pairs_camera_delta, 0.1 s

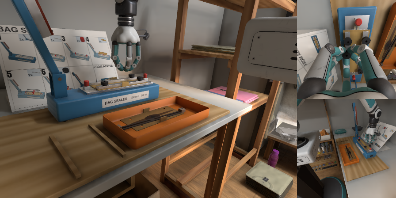R -90 -124 709, -6 94 34, -25 32 -91, 19, tips 0 -17 145, 16 -5 145, 11 15 145, -10 14 146, -16 -6 145. Base. Camera 264, 6 -94 -33

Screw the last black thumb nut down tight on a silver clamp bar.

position x=-40 y=+8 z=-36 rotation rx=+0.4 ry=-14.6 rz=-5.1 grip=-15 thumb thumb_x=+0 thumb_y=+8 thumb_z=-4 index index_x=-12 index_y=+4 index_z=-6 middle middle_x=-9 middle_y=-11 middle_z=-7 ring ring_x=+8 ring_y=-11 ring_z=-8 little little_x=+11 little_y=+6 little_z=-7 | base forward=+0 left=+0 turn_left=+0.0
